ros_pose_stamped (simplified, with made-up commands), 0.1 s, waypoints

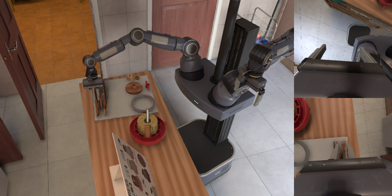R 696 -248 145, 14 39 -91, 94 -34 0, 24. L 180 359 404, 0 0 -100, 0 -100 0, 110. Base. Camera 1014 874 1233, -37 -62 -69, -85 52 0
right_pose: {position: {x: 0.6957, y: -0.2478, z: 0.1455}, orientation: {x: -0.800, y: -0.562, z: -0.172, w: 0.120}}
right_gripper: {position: 0.0237}
left_pose: {position: {x: 0.1803, y: 0.3594, z: 0.4044}, orientation: {x: 1.000, y: 0.000, z: 0.002, w: 0.002}}
left_gripper: {position: 0.1100}
base: {forward: 0.0000, left: 0.0000, turn_left: 0.000}

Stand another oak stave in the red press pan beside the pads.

right_pose: {position: {x: 0.6973, y: -0.2470, z: 0.1211}, orientation: {x: -0.800, y: -0.562, z: -0.172, w: 0.120}}
left_pose: {position: {x: 0.1805, y: 0.3599, z: 0.4042}, orientation: {x: 1.000, y: 0.000, z: -0.001, w: 0.000}}
base: {forward: 0.0007, left: 0.0005, turn_left: 0.000}
